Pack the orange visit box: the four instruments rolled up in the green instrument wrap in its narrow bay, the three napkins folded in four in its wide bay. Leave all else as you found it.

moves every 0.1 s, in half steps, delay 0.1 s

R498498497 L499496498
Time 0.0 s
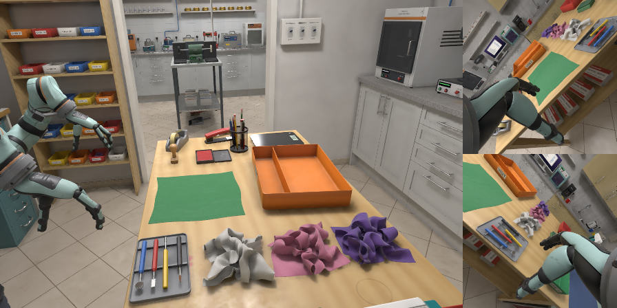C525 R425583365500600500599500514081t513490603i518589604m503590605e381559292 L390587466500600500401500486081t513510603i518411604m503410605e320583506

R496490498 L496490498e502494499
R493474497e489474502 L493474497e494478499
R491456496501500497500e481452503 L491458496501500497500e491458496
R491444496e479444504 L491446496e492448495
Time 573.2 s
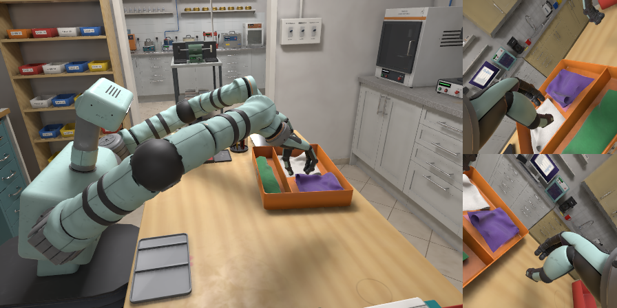C525 R542594432510599501599490513028t513519605i518559605m503560605e465557372 L537594488510599499401510512028t512481604i518440605m504440605e453580532

L501498497
hold
R497498499
hold
R493496497t500496500i500505500m500505500 L491496501t500505500i500495500m500495500
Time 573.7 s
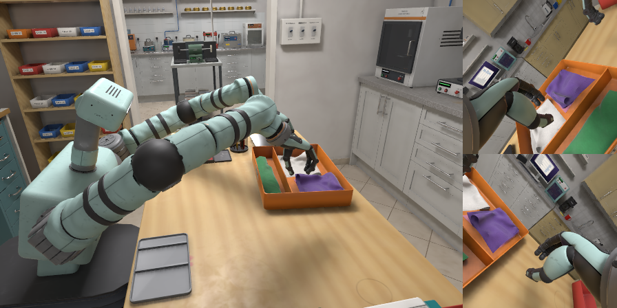C525 R543593432510599501599490513028t513519605i518559605m503560605e465557372 L538594487510599499401510512028t512481604i518440605m504440605e454580531

R483496492t500490500i500511500m500511500 L481494503t500511500i500490500m500489500
R471494488t500485500i500515500m500515500 L466494503t500516500i500485500m500485500
R458492482t500482500i500517500m500517500 L453492504t500518500i500483500m500483500
R450492477499500503500t500482499i500517499m500518500 L443492508499500503500t500518500i500483500m500483500
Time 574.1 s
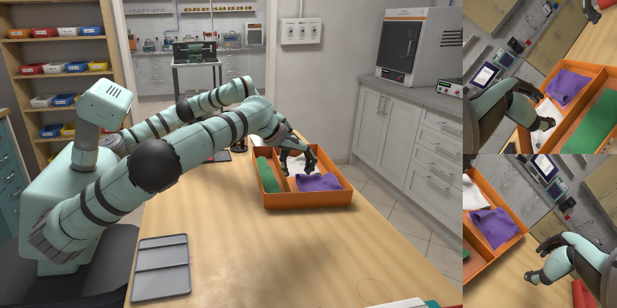C525 R541594431510599501599490513041t512513605i518567605m503567605e464556369 L535594488510599499401510512042t512488604i518433605m503433605e452579535

R449492476t500485498i500512499m500515500 L442492509t500515498i500488499m500485499
R450494477i500508499 L443492508i500493498
R450494477i500504499 L443492508m500496500
R450492477499500503500 L443492508499500503500
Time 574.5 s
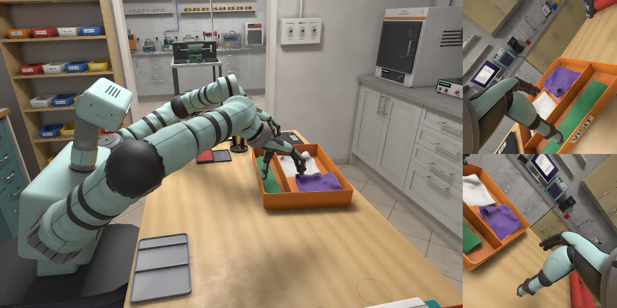C525 R529592426510599501599490513081t512491603i518587605m503589606e458553360 L522592490510599498401510512081t512510603i518414605m503411605e445578543

R450492477 L442492506
R450492477499500503500 L440492507
R449492476 L442492509500500504500
R450492477499500503500e488510467 L443492508
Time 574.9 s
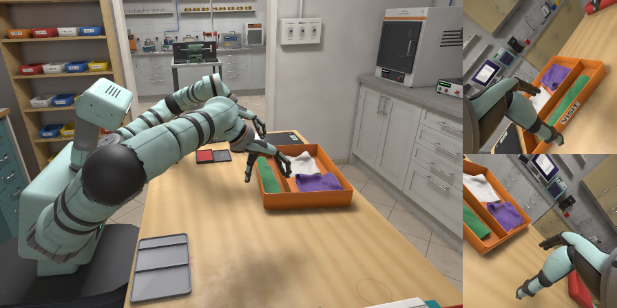C525 R518591421509600501599491513081t512490603i518586605m503590605e453551353 L510592491510600498401510512081t512511603i518415605m503410605e438576549

R450494477e493518467 L443492508
R450494477499500503500e492518469 L443492508
R450492477499500503500e492516469 L443492508
R454492480e493514474 L448492507
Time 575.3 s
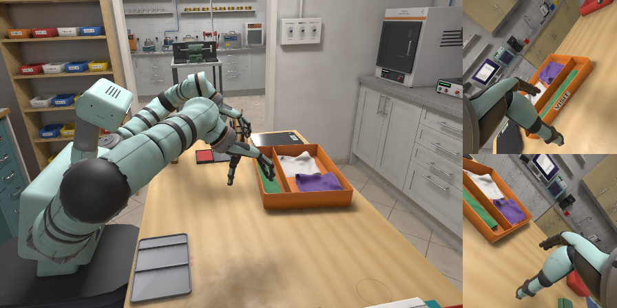C525 R508591416508600501599492513081t512490603i518586605m503590605e449554344 L497591493508600498401508512081t512511603i518415605m503410605e430575554

R463494483499500503500 L458492505499500503500
R476496489 L473496503
L488496500501500502500
hold
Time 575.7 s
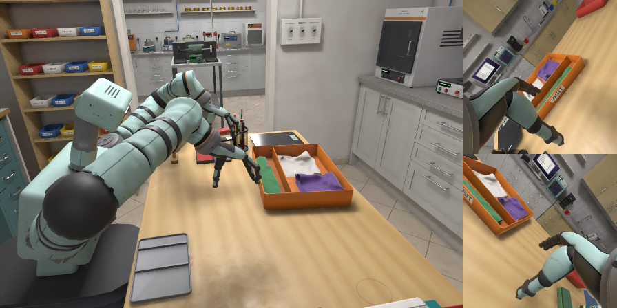C525 R500590413507600501599492513081t512490603i518586605m503590605e447556339 L489590494508600498401508512081t512511603i518415605m503410605e425574557

hold
hold
hold
hold
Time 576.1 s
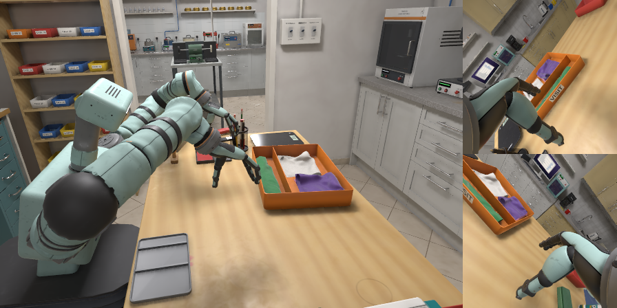C525 R500590413507600501599493513081t512490603i518586605m503590605e447556339 L489590494507600499401507512081t512511603i518414605m503410605e425573557

hold
hold
hold
hold
